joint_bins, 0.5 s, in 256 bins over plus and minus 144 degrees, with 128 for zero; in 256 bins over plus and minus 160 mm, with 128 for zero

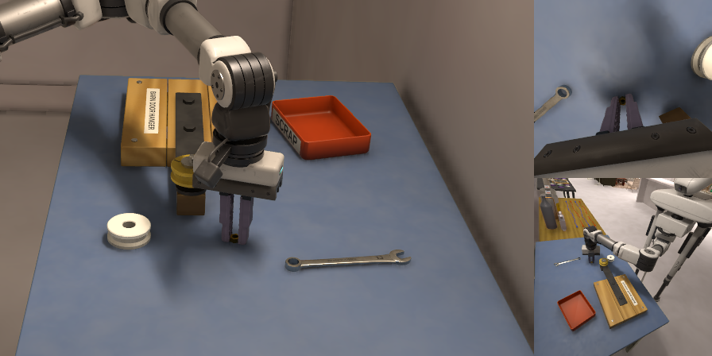R joints -17 103 90 106 78 86 -140, 633 -288 13, 1 0 -100, -79 62 -1, 12. Torso joints 544. Base. Camera 190 -1199 679, 41 77 -50, 90 -44 7

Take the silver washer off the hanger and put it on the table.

128 129 127 128 127 129 128 62 128 128 128 128
